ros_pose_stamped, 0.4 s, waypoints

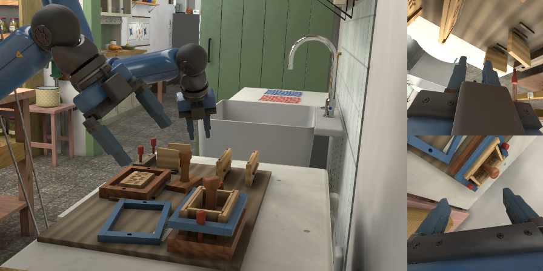R 551 -247 205, 58 20 -79, 38 79 48, 94. L 535 209 117, 0 46 -89, -94 -30 -15, 31. Base. Camera 825 -974 397, -22 95 -23, 97 24 4
right_pose: {position: {x: 0.5507, y: -0.2469, z: 0.2051}, orientation: {x: 0.264, y: 0.908, z: 0.188, w: 0.265}}
right_gripper: {position: 0.0940}
left_pose: {position: {x: 0.5350, y: 0.2093, z: 0.1171}, orientation: {x: -0.794, y: 0.560, z: 0.139, w: 0.193}}
left_gripper: {position: 0.0313}
base: {forward: 0.0000, left: 0.0000, turn_left: 0.000}

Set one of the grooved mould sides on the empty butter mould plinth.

right_pose: {position: {x: 0.5530, y: -0.2561, z: 0.2080}, orientation: {x: 0.234, y: 0.915, z: 0.183, w: 0.274}}
left_pose: {position: {x: 0.6089, y: 0.1886, z: 0.1023}, orientation: {x: -0.676, y: 0.674, z: 0.211, w: 0.212}}
base: {forward: -0.0001, left: 0.0000, turn_left: 0.000}
